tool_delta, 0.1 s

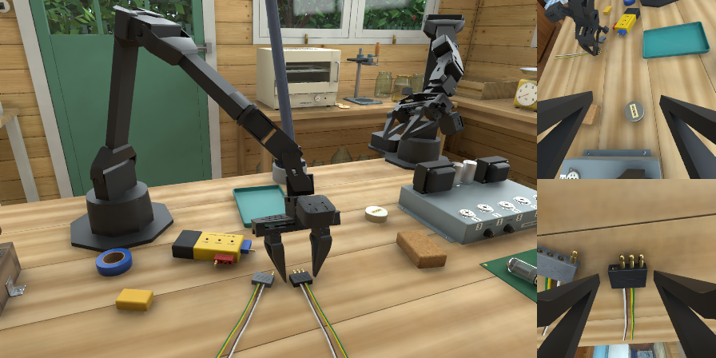R 59 385 491, 10 94 -33, 96 0 29, 53. L 289 214 754, -64 66 -39, -27 28 92, 66. Camera 1203, 0 39 92, 100 -1 0

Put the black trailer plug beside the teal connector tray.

R500500503 L500500500500500500500
